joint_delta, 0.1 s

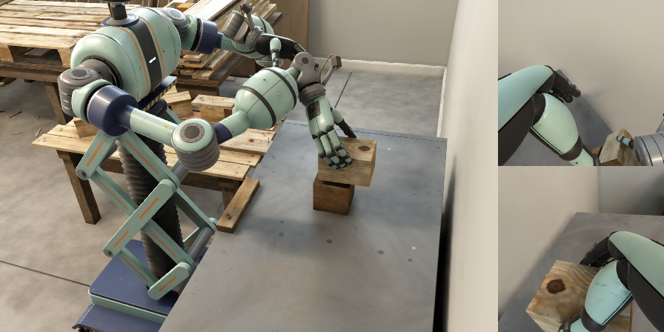R joints 78 15 -68 82 23 -114 145, 696 -125 170, 63 7 -77, 5 -100 -5, 82, tips 14 -1 124, 20 96 125, 3 96 125, -13 96 122. L joints 61 34 -46 141 24 -102 145, 512 71 272, 60 -72 -34, -70 -68 22, 96, tips 15 12 123, 21 -106 124, 4 -106 125, -13 -107 122. Torso joints 358. Camera 850 -1058 788, -33 75 -58, 93 35 -8

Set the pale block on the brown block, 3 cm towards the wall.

R492501499502494503504485t503541496i500476500m501487500r501494501 L500500500501500499500500
